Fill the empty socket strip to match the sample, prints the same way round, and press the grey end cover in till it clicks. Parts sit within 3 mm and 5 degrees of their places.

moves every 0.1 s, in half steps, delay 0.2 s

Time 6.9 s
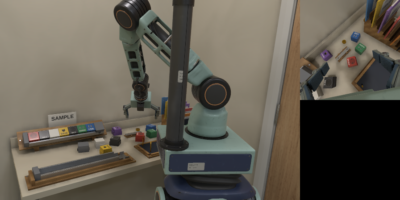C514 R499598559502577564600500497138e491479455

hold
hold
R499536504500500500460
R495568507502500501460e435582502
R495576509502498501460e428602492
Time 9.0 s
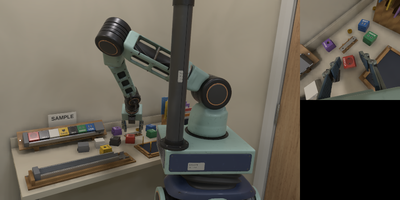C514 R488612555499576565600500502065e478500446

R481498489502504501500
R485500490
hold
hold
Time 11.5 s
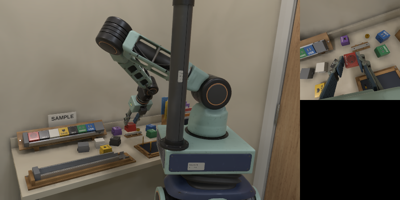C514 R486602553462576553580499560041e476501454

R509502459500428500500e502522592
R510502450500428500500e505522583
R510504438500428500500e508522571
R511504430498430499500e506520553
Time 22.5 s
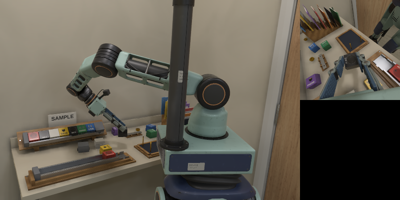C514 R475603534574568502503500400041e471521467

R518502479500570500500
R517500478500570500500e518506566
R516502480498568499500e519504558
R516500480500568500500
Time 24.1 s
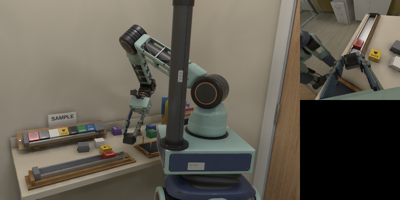C514 R488604517466568435411499546041e491499499

R516522485501562498500e513480499
R513534488501548498500e505500508
R509544493501532498500e498518516
R503532497500516500500e495518513
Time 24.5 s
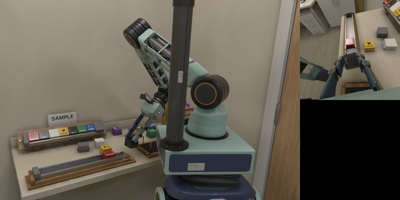C514 R491609514441569458441499580041e494495499

R501510498500504500500
R501500498
hold
hold
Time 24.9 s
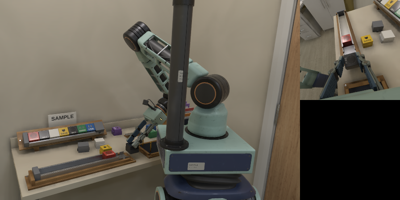C514 R492613514439569462446499584041e494498501

R499504497
R500508496501498498500
R500510496
R497510497
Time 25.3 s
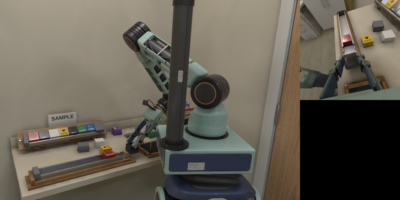C514 R492614513439570461446499584041e493498501

R490510492501500498500
R485510490
R480510486503500499500
R478510485
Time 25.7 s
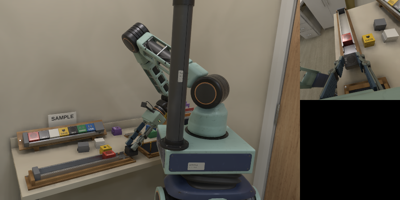C514 R490616512440570461445500584041e492499499

R475506482
R471504481e488500476
R468504477
R466504477
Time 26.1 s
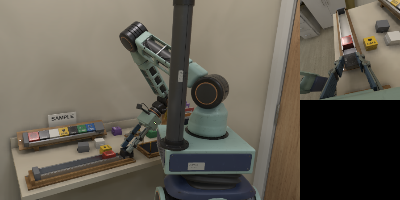C514 R484617508440571462445499584041e490498495

R464504476500500500500
R466504477
R462504475499500502500
R463504473e488502474
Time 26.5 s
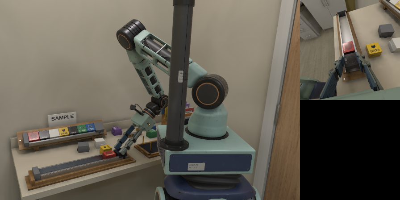C514 R477617504440570462445499584041e488496490

R468504477499500502500
R471502481
R478502485
R485502490
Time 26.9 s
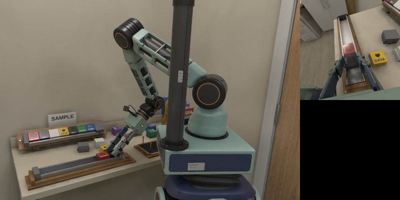C514 R470617499439569461445499584041e486496485

hold
hold
R498500499
hold
hold
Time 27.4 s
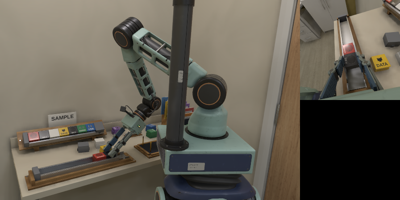C514 R468617498439569461445499584041e486495484

hold
R500500500500500500521
hold
hold
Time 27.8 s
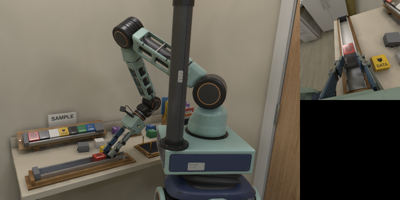C514 R468617498439569461445499584041e486495484

hold
hold
hold
hold
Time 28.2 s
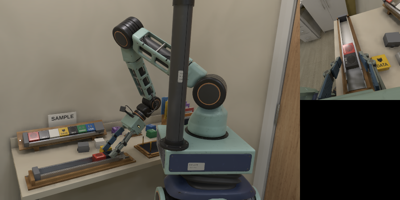C514 R468617498439569461445499584062e486495484

R497466509500502500500
R490438526500504500500e525454484
R478450558499506502500e517474500
R462478590499510502500e507506526
R456500607499512502500e499528542
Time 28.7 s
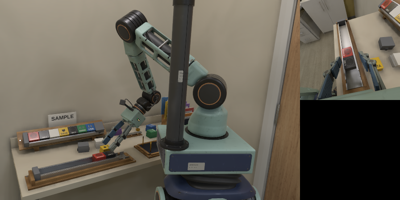C514 R465608504438569463448499585062e489489482

R458510606499512502503e495538547
R459520604499514502500e494548551
R458526602499514502500e494552549
R464526585501512503500e497546542
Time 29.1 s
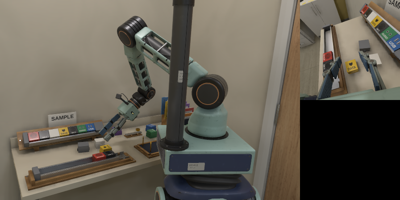C514 R457610527434568468455499589065e489497492

R474522565502508501500e499536532
R487514536502506501500
R496506511
hold
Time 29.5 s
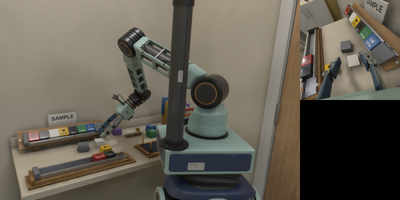C514 R451614541433568471460500592065e489505500

hold
hold
R493512497
R487526495500498500495
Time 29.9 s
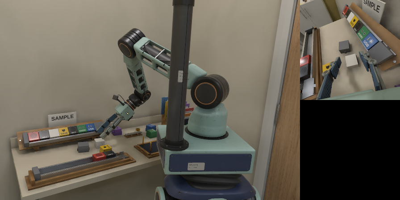C514 R451614541432568472461499592065e489504499

R491532497
R498528499500500500469
R500516500
R498506499
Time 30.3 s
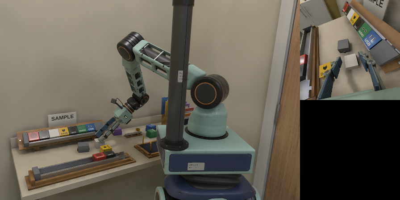C514 R449620541432568471460499592054e488509501

hold
hold
hold
hold
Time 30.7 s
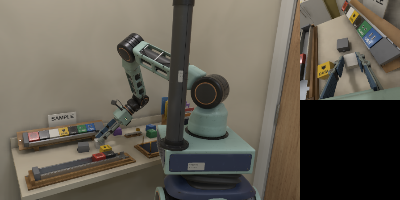C514 R449621541432568472460499592041e488509501

hold
R498502499
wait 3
R500462500e502474484
R505426498e509446471
R529414481500496500500e517432470
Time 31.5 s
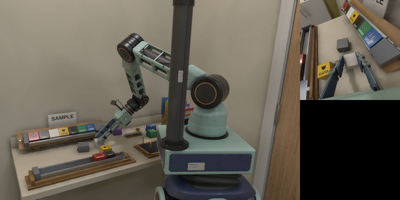C514 R449620540432568471460499592041e488507500

R558430464500492500500e524436477
R585460450499490502500e524452488
R599488441498488499500e520472499
R607502435498488499500e517482506
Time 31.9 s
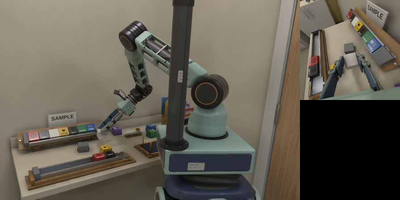C514 R457604535433568471458498591041e492494494

R607504435498486499500e517488513
R605510437498486499500e514498520
R596522442498488499500e509512527
R567542459498490499500e500534534
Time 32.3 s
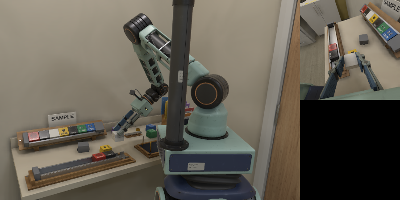C514 R480604521435568465451498587041e496490496

R536556477e491546535
R514540492
R505516498
hold
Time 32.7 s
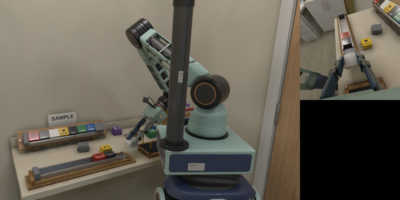C514 R492613513438568461446499584041e495498503

hold
R500506500
R497512497503500499500
R490514492
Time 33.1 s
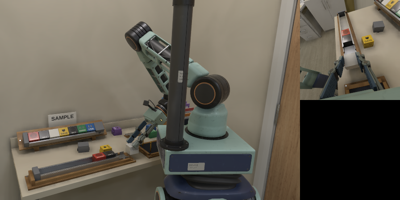C514 R492614513438568461446499584041e495498503

R485512488501500498500
R481510487501500498500
R478510485
R475508482
